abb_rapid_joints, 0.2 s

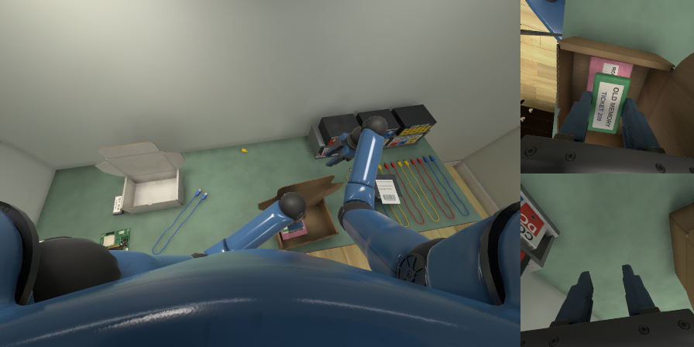R joints 20 24 81 24 -111 -101, 549 -294 162, 2 40 -92, -100 4 0, 40. L joints -57 3 105 3 -102 -17, 283 -117 118, 2 -11 -99, 96 26 -2, 41. Torso joints 774. Base. Head 0 62. Camera 94 3 881, 47 0 -88, 0 -100 0
T_ROB_R: MoveAbsJ [20.1,23.6,81.1,24.2,-110.7,-100.6], vmax, fine, tool0;
T_ROB_R: g_MoveTo 40.3;
T_ROB_L: MoveAbsJ [-57.0,2.8,105.0,2.8,-102.0,-17.0], vmax, fine, tool0;
T_ROB_L: g_MoveTo 41.4;
Set_torso [773.6];
Set_base [0.0,0.0,0.0];
Set_head [0.0,61.9];

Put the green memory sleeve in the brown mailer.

T_ROB_L: MoveAbsJ [-56.8,4.4,101.5,1.9,-102.4,-17.4], vmax, fine, tool0;
T_ROB_L: g_MoveTo 38.8;
